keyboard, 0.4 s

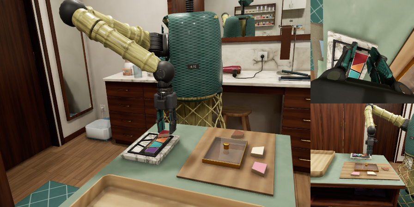R 22 404 984, 0 100 0, 91 0 -42, 37. Base. Camera 464, -2 29 96, 100 7 0

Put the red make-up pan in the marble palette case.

> f9 x16
